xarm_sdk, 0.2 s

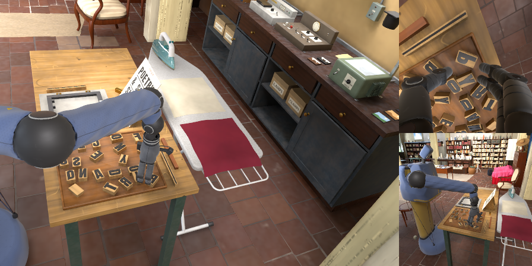R 818 -345 925, 2 4 -100, -50 -87 -5, 57, tips 0 -41 177, 15 39 178, -15 39 178. Base. Camera 506 -1172 1917, 40 65 -64, 91 -38 18
arm.set_servo_cartesian([818.3, -345.0, 924.6, -177.3, -0.1, -29.9])
arm.set_gripper_position(319)
arm.move_thumb(0.0, -40.9, 176.8)
arm.move_index(15.2, 38.8, 177.9)
arm.move_middle(-15.2, 38.8, 177.9)
base.move(0.0, 0.0, 0.0)

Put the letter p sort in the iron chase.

arm.set_servo_cartesian([835.4, -352.4, 923.5, -179.2, -0.2, -44.5])
arm.move_thumb(0.0, -41.3, 177.2)
arm.move_index(15.2, 38.9, 177.9)
base.move(0.0, -0.1, 0.0)
